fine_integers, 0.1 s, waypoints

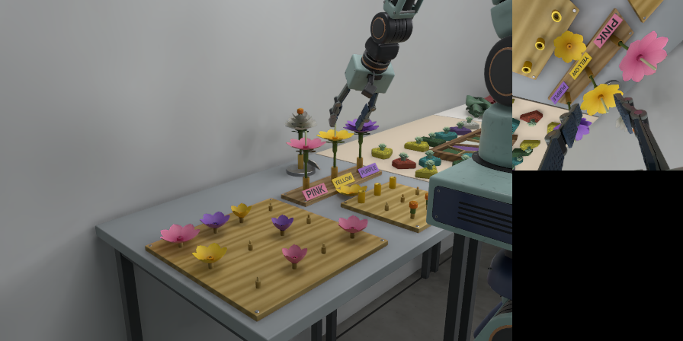R 521 -176 186, 53 -17 -83, 54 82 18, 61. Base. Camera -254 817 475, 71 -62 -32, -67 -75 -4
52123,-17585,18572,8018,24213,97,6057,0,0,0

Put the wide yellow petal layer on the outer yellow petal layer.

51700,-17554,18471,8023,24155,30,6059,26,-1,4
